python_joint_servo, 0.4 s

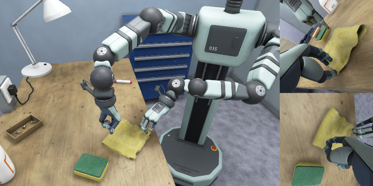R joints 111 10 -22 48 -41 -52 -130, 645 -344 992, 59 -23 -77, -62 48 -62, 0, tips 27 66 80, 24 93 102, 5 34 54, -8 32 49. L joints 56 -11 112 73 27 64 -102, 520 -214 935, 20 -10 -98, -87 43 -22, 20, tips 12 -23 104, 20 -56 105, 6 -56 105, -9 -34 55. Torso joints 789. Camera 990 -86 1472, -76 -27 -60, -35 94 2
right.servo_j([1.934, 0.180, -0.377, 0.833, -0.715, -0.906, -2.270])
right.gripper.move(0.000)
right.move_thumb(0.027, 0.066, 0.080)
right.move_index(0.024, 0.093, 0.102)
right.move_middle(0.005, 0.034, 0.054)
right.move_ring(-0.008, 0.032, 0.049)
left.servo_j([0.969, -0.184, 1.947, 1.266, 0.464, 1.122, -1.781])
left.gripper.move(0.020)
left.move_thumb(0.012, -0.023, 0.104)
left.move_index(0.020, -0.056, 0.105)
left.move_middle(0.006, -0.056, 0.105)
left.move_ring(-0.009, -0.034, 0.055)
torso.move(0.789)

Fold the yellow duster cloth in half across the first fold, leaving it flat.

right.move_index(0.024, 0.092, 0.101)
right.move_ring(-0.008, 0.031, 0.050)
left.servo_j([0.978, -0.166, 1.895, 1.303, 0.419, 1.127, -1.766])
left.gripper.move(0.023)
left.move_thumb(0.012, -0.021, 0.104)
left.move_index(0.019, -0.058, 0.106)
left.move_middle(0.005, -0.057, 0.105)
